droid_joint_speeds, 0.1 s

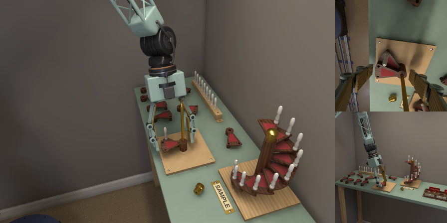R joints -4 56 99 -40 34 -51, 833 -70 60, -1 -36 -93, 100 -2 0, 111. Torso joints 270. Base. Camera 696 -617 652, 17 76 -63, 96 -27 -7

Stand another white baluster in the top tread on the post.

[0.00, -0.11, 0.03, 0.07, 0.06, -0.08, 0.37, 0.000, 0.000, 0.000, 0.00]
